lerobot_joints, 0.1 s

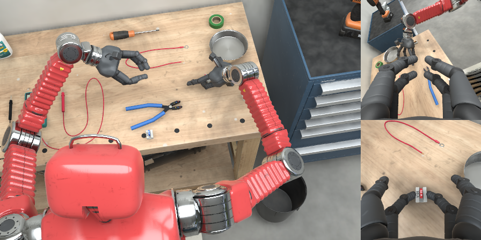R joints 34 47 -22 89 -107 62 -120, 633 -327 913, 55 46 -70, 65 -76 1, 123, tips 18 -72 147, 18 68 147, -18 18 146, -18 -17 146. L joints 69 10 -41 88 -92 85 -143, 516 -108 1155, -7 -79 -61, -89 33 -33, 13, tips 18 15 147, 18 -14 146, -18 -15 147, -18 14 147. Torso joints 455. Camera -255 -177 2243, 47 -2 -88, -14 -99 -5
{"right_j1.pos": 33.6, "right_j2.pos": 46.8, "right_j3.pos": -21.8, "right_j4.pos": 88.9, "right_j5.pos": -106.8, "right_j6.pos": 62.3, "right_j7.pos": -119.6, "right_grip.pos": 98, "right_thumb_x.pos": 18.4, "right_thumb_y.pos": -71.6, "right_thumb_z.pos": 147.5, "right_index_x.pos": 18.4, "right_index_y.pos": 67.5, "right_index_z.pos": 146.6, "right_middle_x.pos": -18.4, "right_middle_y.pos": 17.6, "right_middle_z.pos": 146.3, "right_ring_x.pos": -18.4, "right_ring_y.pos": -17.0, "right_ring_z.pos": 145.9, "left_j1.pos": 69.5, "left_j2.pos": 10.0, "left_j3.pos": -41.3, "left_j4.pos": 88.4, "left_j5.pos": -91.7, "left_j6.pos": 84.5, "left_j7.pos": -143.3, "left_grip.pos": 10, "left_thumb_x.pos": 18.4, "left_thumb_y.pos": 14.6, "left_thumb_z.pos": 146.5, "left_index_x.pos": 18.4, "left_index_y.pos": -14.0, "left_index_z.pos": 146.4, "left_middle_x.pos": -18.4, "left_middle_y.pos": -15.0, "left_middle_z.pos": 146.8, "left_ring_x.pos": -18.4, "left_ring_y.pos": 14.5, "left_ring_z.pos": 146.5, "t1.pos": 454.7}

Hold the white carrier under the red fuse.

{"right_j1.pos": 33.2, "right_j2.pos": 46.6, "right_j3.pos": -22.0, "right_j4.pos": 88.5, "right_j5.pos": -107.0, "right_j6.pos": 61.6, "right_j7.pos": -120.1, "right_grip.pos": 98, "right_thumb_x.pos": 18.4, "right_thumb_y.pos": -71.7, "right_thumb_z.pos": 147.5, "right_index_x.pos": 18.4, "right_index_y.pos": 67.2, "right_index_z.pos": 146.9, "right_middle_x.pos": -18.4, "right_middle_y.pos": 0.4, "right_middle_z.pos": 139.5, "right_ring_x.pos": -18.4, "right_ring_y.pos": 0.0, "right_ring_z.pos": 138.6, "left_j1.pos": 69.5, "left_j2.pos": 10.0, "left_j3.pos": -41.3, "left_j4.pos": 88.4, "left_j5.pos": -91.7, "left_j6.pos": 84.5, "left_j7.pos": -143.3, "left_grip.pos": 10, "left_thumb_x.pos": 18.4, "left_thumb_y.pos": 14.0, "left_thumb_z.pos": 146.3, "left_index_x.pos": 18.4, "left_index_y.pos": -14.9, "left_index_z.pos": 146.5, "left_middle_x.pos": -18.4, "left_middle_y.pos": -15.0, "left_middle_z.pos": 146.1, "left_ring_x.pos": -18.4, "left_ring_y.pos": 14.3, "left_ring_z.pos": 146.6, "t1.pos": 454.7}
